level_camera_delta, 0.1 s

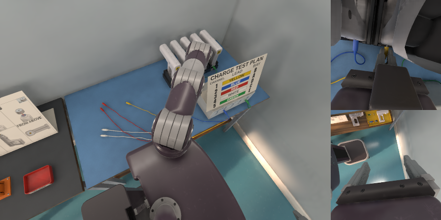R 398 480 -48, 15 90 41, 89 -30 33, 94. L 153 876 687, -7 90 43, 88 -14 44, 10. Base. Head 63 63. Camera 932, 0 89 45, 100 0 0

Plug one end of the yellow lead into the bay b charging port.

R500500500500500500500 L497500506501500500490 B500500500
